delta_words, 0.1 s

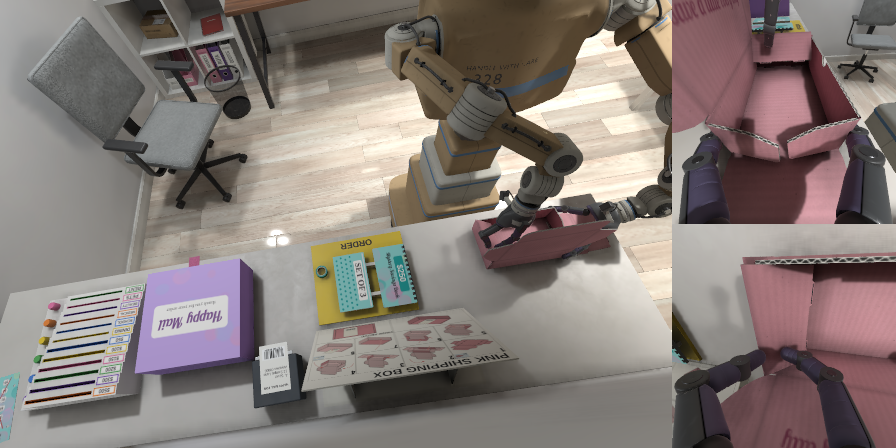R 347 899 352, -19 94 -28, 98 21 6, 15, tips 0 -28 134, 0 4 145. L 533 937 401, -88 47 -12, -13 0 99, 126, tips 0 75 146, 0 -75 145. Base. Camera 1767, -11 89 44, 99 12 0

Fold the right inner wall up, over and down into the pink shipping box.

R left 9 up 5 near 1 tipaway 1 ccw 1 tipright 6 open 41t500487508i500529486 L down 1 near 1 tipaway 0t500502500i500498500 B500500500
